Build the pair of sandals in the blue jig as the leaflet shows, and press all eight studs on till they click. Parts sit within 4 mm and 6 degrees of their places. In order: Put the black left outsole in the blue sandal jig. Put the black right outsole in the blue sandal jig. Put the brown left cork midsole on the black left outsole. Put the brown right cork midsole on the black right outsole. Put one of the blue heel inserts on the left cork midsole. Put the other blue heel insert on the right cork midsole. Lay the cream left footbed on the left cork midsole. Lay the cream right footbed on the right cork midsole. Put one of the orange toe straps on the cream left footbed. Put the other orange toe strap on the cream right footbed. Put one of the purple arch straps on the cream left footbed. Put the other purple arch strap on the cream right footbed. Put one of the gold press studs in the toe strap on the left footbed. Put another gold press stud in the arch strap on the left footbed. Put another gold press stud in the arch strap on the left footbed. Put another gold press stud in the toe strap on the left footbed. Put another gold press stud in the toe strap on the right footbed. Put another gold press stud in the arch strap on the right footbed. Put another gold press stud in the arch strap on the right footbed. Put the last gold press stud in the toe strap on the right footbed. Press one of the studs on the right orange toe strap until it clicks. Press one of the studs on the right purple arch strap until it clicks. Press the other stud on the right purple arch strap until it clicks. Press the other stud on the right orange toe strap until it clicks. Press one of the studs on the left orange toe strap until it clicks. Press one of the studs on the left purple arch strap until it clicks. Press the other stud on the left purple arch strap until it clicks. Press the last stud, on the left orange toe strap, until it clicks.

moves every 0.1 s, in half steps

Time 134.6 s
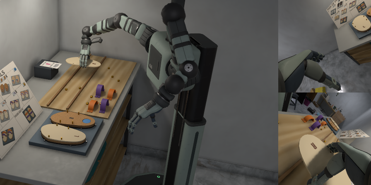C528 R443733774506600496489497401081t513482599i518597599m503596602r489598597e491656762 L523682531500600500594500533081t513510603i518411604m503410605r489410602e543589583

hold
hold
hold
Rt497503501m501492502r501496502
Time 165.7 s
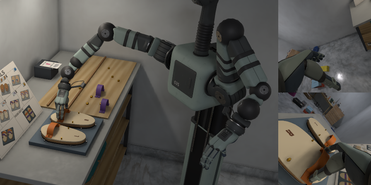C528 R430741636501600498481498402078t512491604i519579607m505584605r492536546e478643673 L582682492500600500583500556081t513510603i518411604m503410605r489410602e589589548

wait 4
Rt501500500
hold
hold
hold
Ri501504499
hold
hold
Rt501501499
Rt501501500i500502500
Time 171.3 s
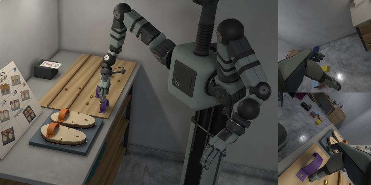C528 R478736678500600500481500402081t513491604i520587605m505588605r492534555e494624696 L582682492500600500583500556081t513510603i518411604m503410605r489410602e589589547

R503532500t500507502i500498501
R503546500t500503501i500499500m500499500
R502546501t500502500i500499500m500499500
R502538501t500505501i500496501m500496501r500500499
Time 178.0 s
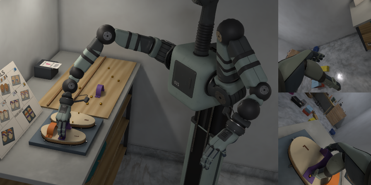C528 R439740600499600500481500402063t512501604i520576605m505576605r492536547e479638650 L582682492500600500583500556081t513510603i518411604m503410605r489410602e589589548

hold
hold
R503496500t502514501
hold
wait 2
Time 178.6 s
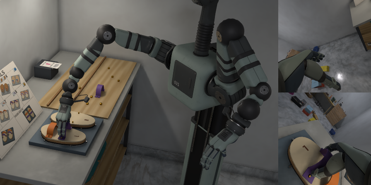C528 R439739599499600500481500402063t513500605i520576605m505576605r492536547e479638650 L582682492500600500583500556081t513510603i518411604m503410605r489410602e589589548

Rt500507501i500497501m500497500
Rt500500499i500499500m500500501
Rt500499500i500501500m500501500
hold
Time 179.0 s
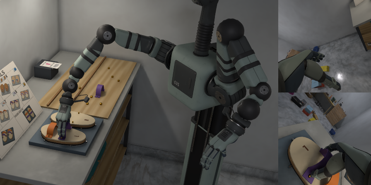C528 R439739599499600500481500402066t513498604i520577605m505577606r492536547e479638650 L582682492500600500583500556081t513510603i518411604m503410605r489410602e589589548

Rt500500501i500501500m500501500
Rt500499500i500502500m500502500
Rt500495500i500505500m500505500
Ri500507500m500507500r500499504
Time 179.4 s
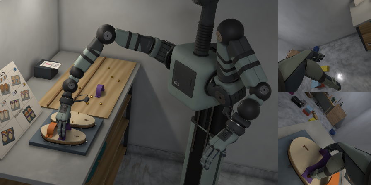C528 R439739599499600500481500402073t513495605i520580605m505580606r492536547e479638650 L582682492500600500583500556081t513510603i518411604m503410605r489410602e589589548

Rt500497500
Rr500499504
R503486502t500501500r500499505
R502460504
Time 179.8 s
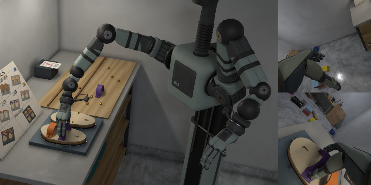C528 R439737599499600500481500402078t513494605i520585605m505585606r492534553e479637650 L582682492500600500583500556081t513510603i518411604m503410605r489410602e589589548

R508438523r500499504
R516428556
R524436589r500500501
R528454610
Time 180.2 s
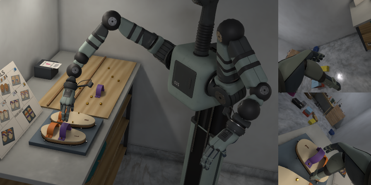C528 R442725610499600500481500402078t513494604i520585605m505585606r492534556e483624659 L582682492500600501583500556081t513510603i518411604m503410605r489410602e589589548

R530472621
R529482623
R532490622
R532496622
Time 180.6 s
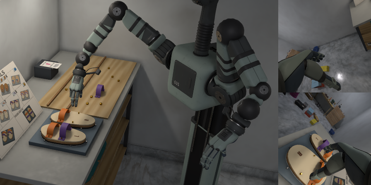C528 R449720640499600500481500402078t513494604i520585605m505585606r492534556e490617676 L582682492500600500583500556081t513510603i518411604m503410605r489410602e589589548

R532500622
R532504622500502500500
R532508622
R532510622
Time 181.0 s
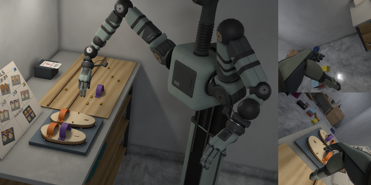C528 R455722666498600500481500402078t513494604i520585605m505585606r492534556e495616689 L582682492500600500583500556081t513510603i518411604m503410605r489410602e589589548

R530514621501500498500
R530516621e508528543
R530520621e503536540
R530524621e501546543
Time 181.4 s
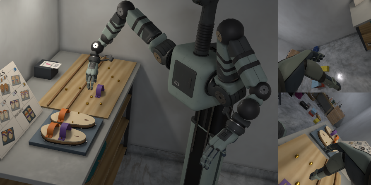C528 R461725692499600500481500402078t513494604i520585605m505585606r492534556e498622699 L582682492500600500583500556081t513510603i518411604m503410605r489410602e589589548

R530530619500502500500e504556548
R530536614e508570553
R528540597
R520544571
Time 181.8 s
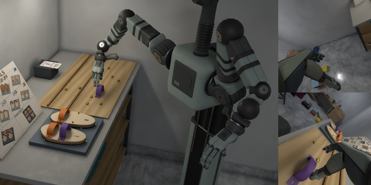C528 R467732713499600500480500402078t513494604i520585605m505585606r492534556e500635710 L582682492500600500583500556081t513510603i518411604m503410605r489410602e589589548

R510534540
R507516515
hold
hold
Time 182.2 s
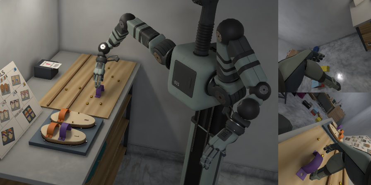C528 R468737719499600500480500402078t513494604i520585605m505585606r492534556e502641714 L582682492500600500583500556081t513510603i518411604m503410605r489410602e589589547

hold
hold
R504502501498498499500
R507508498
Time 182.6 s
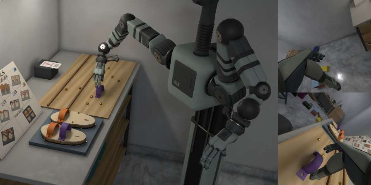C528 R468738719500600499481499402078t513494604i520585605m505585606r492534556e502642714 L582682492500600500583500556081t513510603i518411604m503410605r489410602e589589548

R505520496
R504532498
R503538500
R502538501
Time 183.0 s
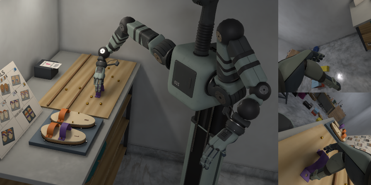C528 R469745718500600499481499402078t513494604i520585605m505585606r492534556e502646715 L582682492500600500583500556081t513510603i518411604m503410605r489410602e589589548

R502530501
R503518500
R504508498
hold
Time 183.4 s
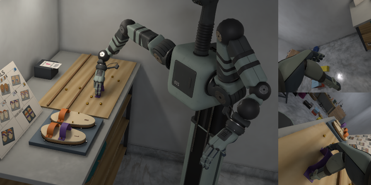C528 R469749718500600499481499402078t513494604i520585605m505585606r492534556e503650716 L582682492500600500583500556081t513510603i518411604m503410605r489410602e589589548

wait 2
Rt500502500i500498500m500499500
Rt500505500i500495500m500496500
Rt500505500i500495500
Rt500505500i500496500m500496500
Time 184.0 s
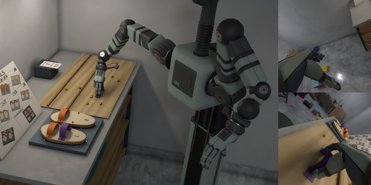C528 R469749718500600500481500402069t513499605i520580605m505581606r492534556e503650716 L582682492500600500583500556081t513510603i518411604m503410605r489410602e589589548

Rt500505500i500495500m500496500
Rt500505500m500496500
Rt499500500i500501500m500496500
Rt500501500i500499500m501500500
Rt500506501i500497501m500498500r500500499
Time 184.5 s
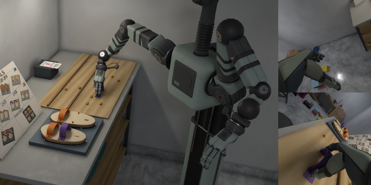C528 R469749718500600500481500402066t513500604i520579605m505578606r492534556e503650716 L582682492500600500583500556081t513510603i518411604m503410605r489410602e589589548

Rt501513500i500494500m500496499r500500497
Rt501516500i499493500m500494499
Rt501514500
Ri499492501m500493500r500500498
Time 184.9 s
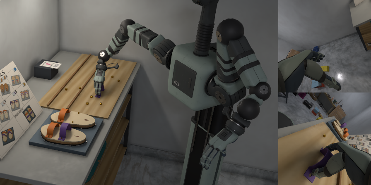C528 R469749718500600500481500402063t513503605i520578605m505578605r492534553e503650716 L582682492500600500583500556081t513510603i518411604m503410605r489410602e589589548

R501496498r500500498
R501494498r500500498
R502488501
R503480500r500500498
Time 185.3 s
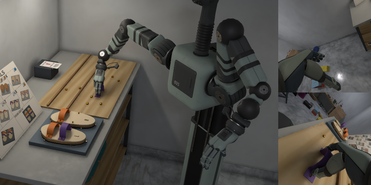C528 R469748719500600500481500402063t513502605i520578606m505578605r492534551e502649716 L582682492500600500583500556081t513510603i518411604m503410605r489410602e589589548

R502464491
R498450479
R487444446r500501498
R479446410501498498500
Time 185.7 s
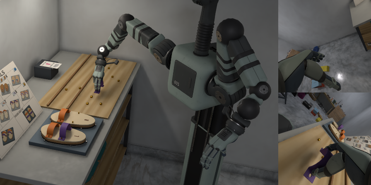C528 R467739713500600500481500402063t513502605i520578606m505578605r492534549e499640711 L582682492500600500583500556081t513510603i518411604m503410605r489410602e589589547

R474454389
R472464383
R472472380t500514500r500501499
R470478379
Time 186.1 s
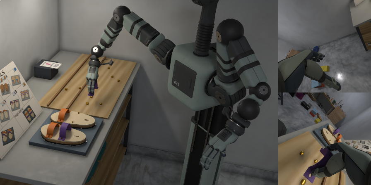C528 R460731688500600500481500402063t513502605i520578606m505578605r492535548e493627697 L582682492500600500583499556081t513510603i518411604m503410605r489410602e589589548

R470482379
R471486377
R471490377
R471496377
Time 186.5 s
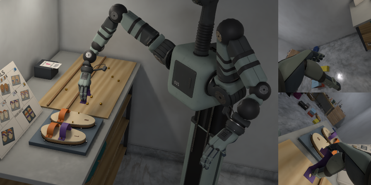C528 R453729662501600500481500402063t513502605i520578606m505578605r492536547e489622683 L582682492500600500583500556081t513510603i518411604m503410605r489410602e589589548

R470504379500498500500
R471514387
R480526413500500500500
R487532443
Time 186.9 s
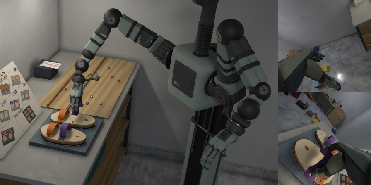C528 R448731640501600500482501402063t513502605i520578606m505578605r492536547e483626671 L582682492500600500583500556081t513510603i518411604m503410605r489410602e589589548

R495522474
R500506493
hold
hold
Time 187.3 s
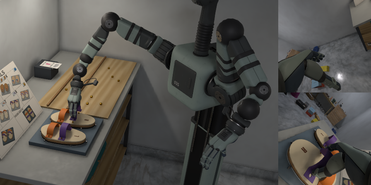C528 R446735635501600500482501402063t513502605i520578606m505578605r492536547e482629669 L582682492500600500583500556081t513510603i518411604m503410605r489410602e589589548

R502504501497502500500
R499508502497504500500
R499510502498504499500
R502508501
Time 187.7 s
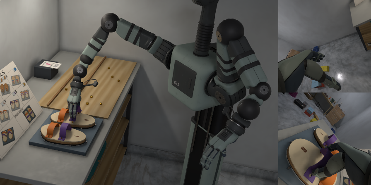C528 R446737635501600499480499402063t513502605i520578606m505578605r492536547e481630670 L582682492500600500583500556081t513510603i518411604m503410605r489410602e589589548

R504512501
R504512501
R502508501
hold
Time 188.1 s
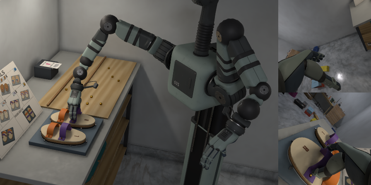C528 R446739635502600499480499402063t513502605i520578606m505578605r492536547e481632670 L582682492500600500583500556081t513510603i518411604m503410605r489410602e589589548

hold
Ri501493500m499493500
Rt500510500i500495500m499495500
Rt500503500i500498500m500498500
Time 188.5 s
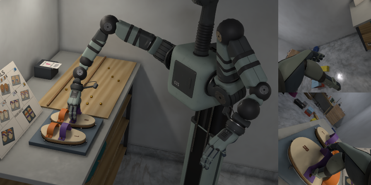C528 R446740635502600499480499402063t513502605i520578605m505578605r492536547e481632670 L582682492500600500583500556081t513510603i518411604m503410605r489410602e589589548

Rt500499500i499500500m501500500
Ri500501500m501501500
Ri500501500m500501500
Rt500500501i500502500m500502500
Rt500497500i500503500m500503500
Rt500493500i500504501m500505500r500499502
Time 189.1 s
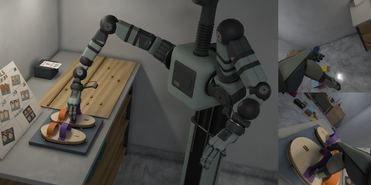C528 R446740635502600499480499402068t513500605i520580605m505580605r492536547e481632670 L582682492500600500583500556081t513510603i518411604m503410605r489410602e589589548

Rt500495500i500504500r500499504
Ri500502500r500499504
R503494500r500499505
R503470500i500502499r500499505
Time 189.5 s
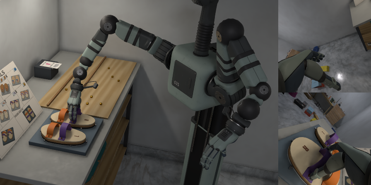C528 R446739635502600499480499402076t513494605i520582607m505584605r492535551e481632670 L582682492500600500583500556081t513510603i518411604m503410605r489410602e589589548

R502444501i500503499
R504430501
R504432501r500500501
R503456500
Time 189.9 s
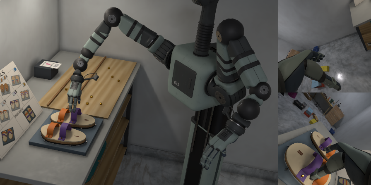C528 R446726635501600499480499402075t513495605i520581607m505584605r492534555e485622670 L582682492500600500583500556081t513510603i518411604m503410605r489410602e589589548

R502484501
hold
hold
Ri500505499
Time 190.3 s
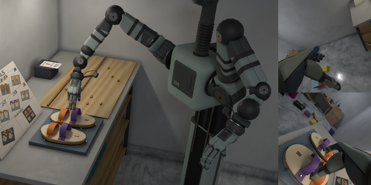C528 R446724635502600499480499402075t513495605i520581607m505584605r492534555e486620670 L582682492500600500583500556081t513510603i518411604m503410605r489410602e589589548

Rt500499499i499505498m500495500
Rt500498499i497506498m499476494
Rt500496499i495506498m499458476
Rt500495499i495506498m500459464
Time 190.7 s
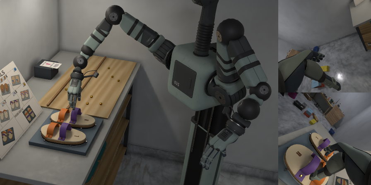C528 R446724635502600499480499402067t513493604i517585606m504561599r492534555e486620670 L582682492500600500583500556081t513510603i518411604m503410605r489410602e589589548

Ri496504498m501476467
Ri498502499
Rm500498492
Rm500499495
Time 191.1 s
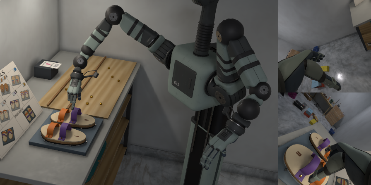C528 R446724635502600499480499402060t513490603i513587605m505537567r492534555e486621670 L582682492500600500583500556081t513510603i518411604m503410605r489410602e589589548

R503496502t500501501i499498501
R505484511500508500500t500505501i499494501
R506472522500518500500t500508501i500491501
R510476537500532500500t500511501i500490500
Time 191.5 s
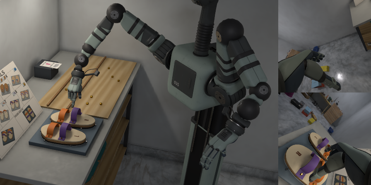C528 R446722636502600499476499403056t513492604i512583605m505536563r492534555e488617672 L582682492500600500583499556081t513510603i518411604m503410605r489410602e589589548

R512486551502544501500t500510501i500490500
R512498561502552501500i500490500
R513506564500556500500t500506499i500489500
R513514564500558500500t500507499i500489500
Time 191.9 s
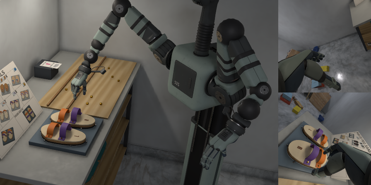C528 R449721649501600499440500420036t513504605i513569606m505536563r492534555e494612678 L582682492500600500583500556081t513510603i518411604m503410605r489410602e589589548

R513518564500556500500t500509500i500489500
R513520564502556501500t500509500i500495500
R513522564502556501500t500510500i500495500
R513526564500556500500t500510500
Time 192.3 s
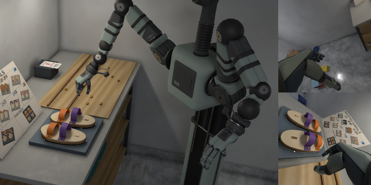C528 R451725663500600499413500451021t513514605i513560606m505536563r492534555e495612683 L582682492500600500583500556081t513510603i518411604m503410605r489410602e589589548

R513530564500556500500t500502499i501493499m500500499
R513536564503556500500t501511497i502486496m500500498r500500498e489520515
R512538561503554500500t500502500i500501500m500501500r500500501e486526512
R512542558500550500500t500505499i500498499r499500500
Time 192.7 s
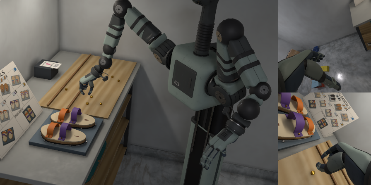C528 R453733677500600500400500491007t513523603i514550604m505536561r492534554e494617686 L582682492500600500583500556081t513510603i518411604m503410605r489410602e589589548

R511546553500546500500t499498501i498508502r500500501
R509548539502536501500i499504501
R507546528502524501500
R505528514
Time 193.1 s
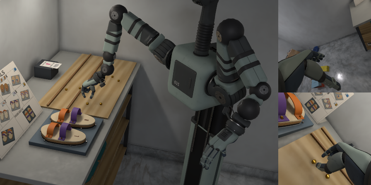C528 R455743686500600500402500518013t513522604i513557606m505537563r492534555e489625688 L582682492500600500583500556081t513510603i518411604m503410605r489410602e589589548

R502508504500504500500
hold
hold
hold
